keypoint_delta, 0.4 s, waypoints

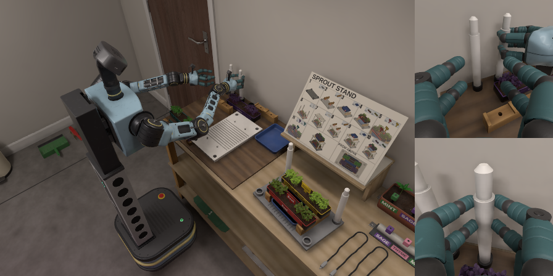R 82 1081 1570, 63 20 75, 76 0 -65, 17, tips 19 -16 129, 19 17 131, -19 16 131, -19 -15 130. L -86 1064 1590, 96 19 22, 23 0 -97, 46, tips 19 31 131, 19 -31 131, -19 -31 131, -19 31 131. Base. Camera 1254, -7 70 71, 100 10 0

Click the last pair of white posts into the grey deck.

R500470495511500490489500510t500536475i500449450m500450449r500549452 L545504526499502502501502494t500500500i500500500m500500500r500500500 B500500500
